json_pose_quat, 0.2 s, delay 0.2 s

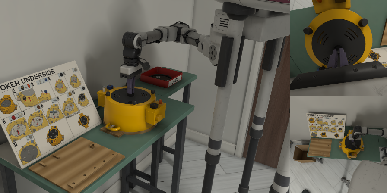R 522 248 913, 0 0 -100, -35 94 0, 9. Base. Camera -462 1044 1447, 68 -61 -41, -65 -76 4
{"arm": {"position": [0.522, 0.248, 0.913], "rotation": [0.001, 0.180, -0.984, 0.000], "gripper": 0.009}, "base": [0.000, 0.000, 0.000]}

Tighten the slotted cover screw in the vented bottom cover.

{"arm": {"rotation": [0.001, -0.308, -0.951, -0.001], "gripper": 0.000}}
